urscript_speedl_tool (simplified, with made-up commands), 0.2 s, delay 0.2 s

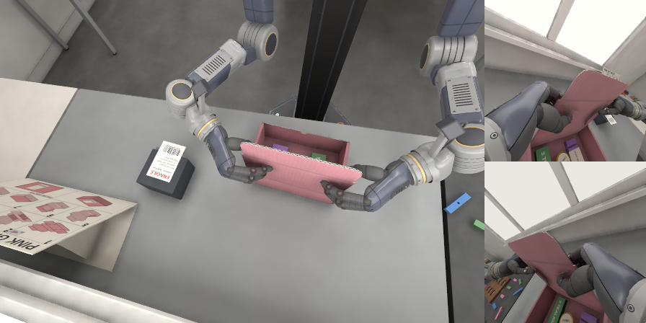R -4 482 187, 92 38 -13, -14 0 -99, 5, tips 17 32 123, 23 54 125, 6 51 124, -9 48 117, -27 55 112. L 124 483 149, -86 37 36, 39 0 92, 4, tips 15 -37 123, 21 -57 124, 4 -55 125, -12 -57 121, -28 -54 109. Base. Camera 682, -11 92 38, 99 11 0

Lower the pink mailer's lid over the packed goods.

right: speedl(in_tool([-0.007, -0.081, 0.013, -0.25, -0.09, -0.59]), a=5)
right: rq_move(255)
right: set_thumb([0.000, 0.000, 0.000])
right: set_index([0.000, 0.000, 0.000])
right: set_middle([0.000, 0.000, 0.000])
right: set_ring([0.000, 0.000, 0.000])
right: set_little([0.000, 0.000, 0.000])
left: speedl(in_tool([-0.006, 0.078, 0.013, 0.25, -0.10, 0.60]), a=5)
left: rq_move(255)
left: set_thumb([0.003, -0.027, -0.015])
left: set_index([-0.001, 0.017, -0.010])
left: set_middle([0.001, 0.009, -0.004])
left: set_ring([0.000, 0.012, -0.005])
left: set_little([0.000, 0.000, 0.000])
set_base([0.000, 0.000, 0.00])
